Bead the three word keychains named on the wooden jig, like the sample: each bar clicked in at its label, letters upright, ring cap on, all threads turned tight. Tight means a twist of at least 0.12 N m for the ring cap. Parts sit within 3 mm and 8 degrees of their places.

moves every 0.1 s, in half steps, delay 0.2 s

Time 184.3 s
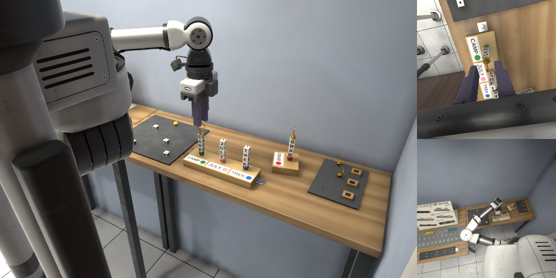C531 R495595434500600500549500587026e405544423

R607496477500530500500
R610506474500530500500
R611506476500530500500
R610506477500528500500
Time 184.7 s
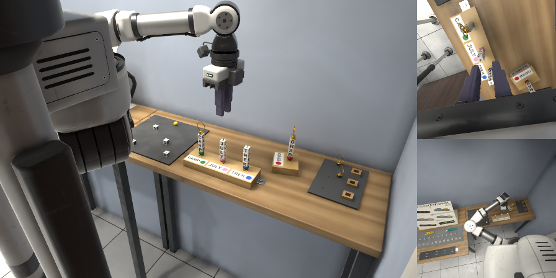C531 R513588431500600500565500576020e423540432

R610506477502528499500
R610506474502530499500
R611506476500530497500
R611506476499530498500
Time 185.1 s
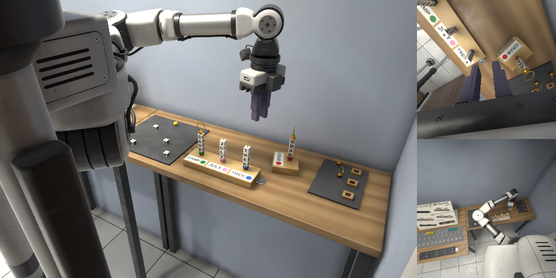C531 R536589425499600500579501561020e447539438

R611508476500530500500
R608514476502530499500
R607520477500530497500
R602536478500528497500
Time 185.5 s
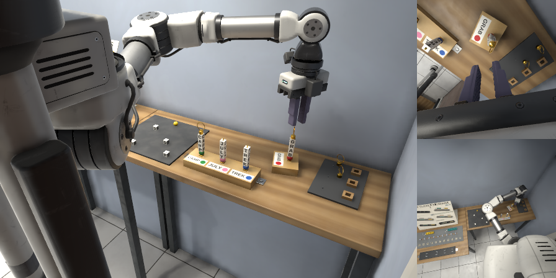C531 R559591420499600500590501543020e470540437

R595552479502528499500
R576574485502530499500
R556588489499530498500
R530588495499524498500
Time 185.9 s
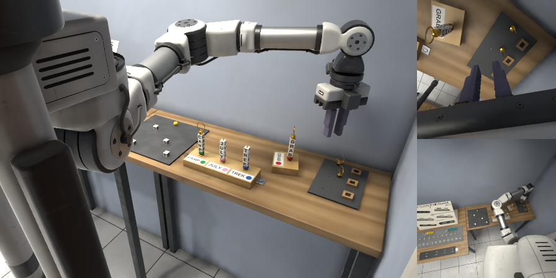C531 R580597415500600500597500523020e491544432

R514572498502516499500
R503540500502508499500
R500514500
hold
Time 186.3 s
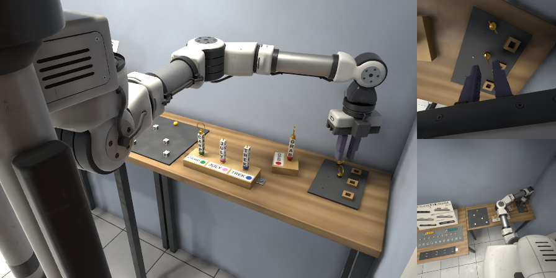C531 R588614414500600500600500506020e499553429

hold
R500512500500502500500
R500524500
R500536500
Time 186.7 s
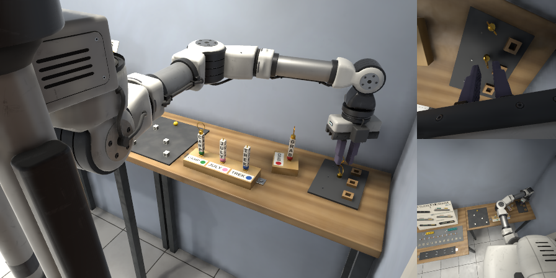C531 R588616414500600500600500505020e499554429

R500538500
R500528500
hold
R500500500
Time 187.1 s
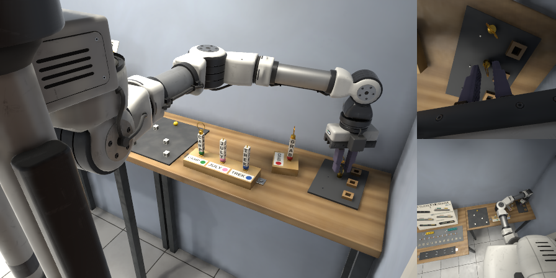C531 R588623414500600500600500504020e499557429

R500498500500500500480
hold
R500500500
hold
hold
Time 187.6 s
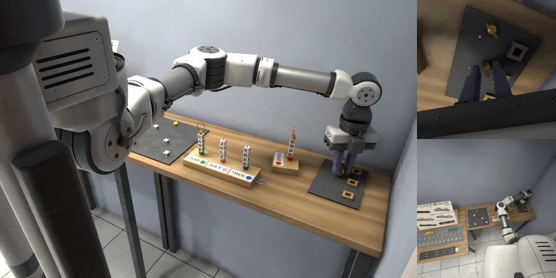C531 R588624414500600500600500504020e499557429

hold
hold
hold
R500466500
R498430501500496500500e494470502
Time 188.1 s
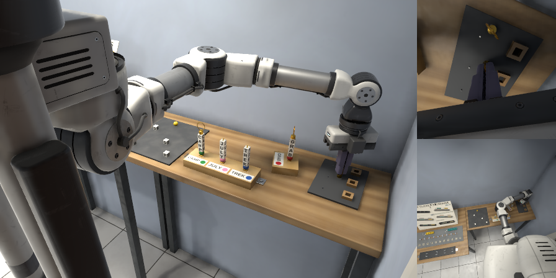C531 R588624414500600500600500504002e499557429

R490402503500476500500e488456505
R477396504500452500500e477454510
R456400507500436500500e461446515
R434414509500430500500e437448522
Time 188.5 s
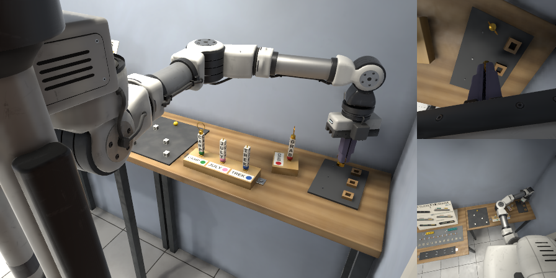C531 R587612414500600500599500510002e498552429

R414432513498428501500e421458525
R401448517498428501500e409468526
R392464519498428501500
R388476517500428503500
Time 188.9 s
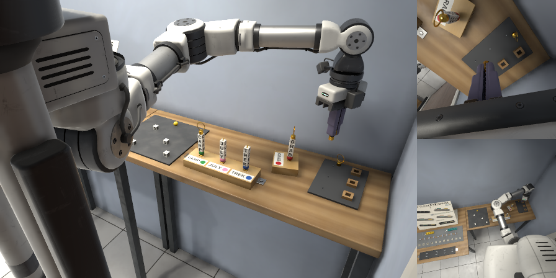C531 R575593416501600500583499555002e486542434

R388482517500426503500
R388484517498426501500
R387484518498428501500
R385484517498428501500
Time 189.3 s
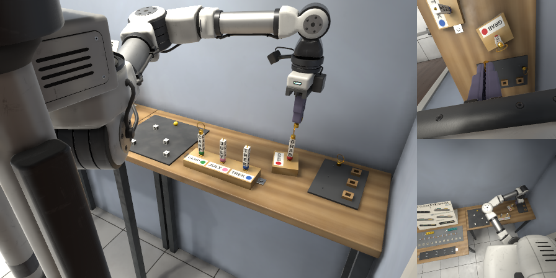C531 R552587419500600501545499589002e464537437

R385490517498426501500
R388496517498426501500
R395520516498428501500
R410546514500430500500
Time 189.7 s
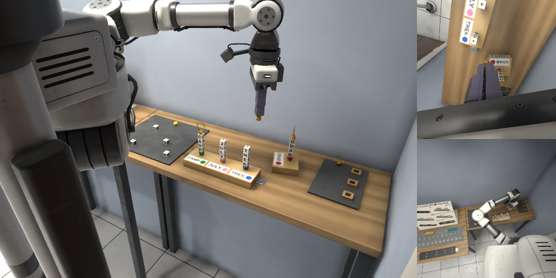C531 R529584423501600500494500600002e439532435

R441562508500442500500
R471560503500456503500
R491538502500476503500
R498516501
